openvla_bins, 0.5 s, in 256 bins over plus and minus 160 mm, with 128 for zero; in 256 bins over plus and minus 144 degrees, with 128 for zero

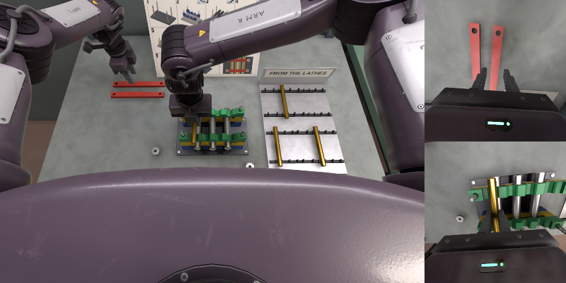R -57 -62 626, 0 37 93, 100 -1 0, 15. L -313 -255 770, 0 37 93, -1 -93 37, 38. Base. Head 0 68. Camera 670, 0 -37 -93

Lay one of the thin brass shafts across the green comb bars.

128 132 138 128 128 128 0 128 128 128 128 128 128 87 128 128 128 128 128
